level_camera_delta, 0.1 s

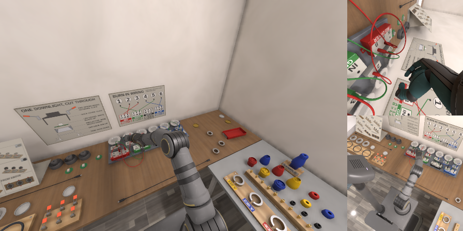R -313 612 607, -17 55 82, -99 -10 -13, 11, tips 14 23 90, 14 56 92, 5 37 62. Base. Camera 756, 0 57 82, 100 0 0

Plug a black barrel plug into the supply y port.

R564477475493518501501t500500500i500500500m500500500
